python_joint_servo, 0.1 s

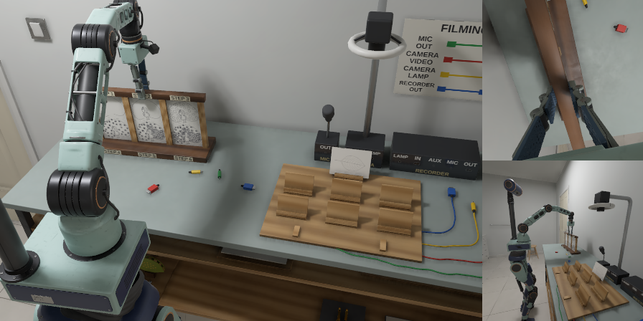R joints -5 46 6 57 -5 77 103, 654 91 236, 0 -1 -100, -100 4 0, 25. Torso joints 422. Base. Camera -687 -535 1021, 77 18 -61, 18 -98 -5
arm.servo_j([-0.096, 0.803, 0.107, 1.000, -0.086, 1.343, 1.800])
arm.gripper.move(0.025)
torso.move(0.422)
base.move(0.000, 0.000, 0.000)

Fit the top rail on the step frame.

arm.servo_j([-0.096, 0.802, 0.106, 1.007, -0.086, 1.337, 1.800])
arm.gripper.move(0.040)
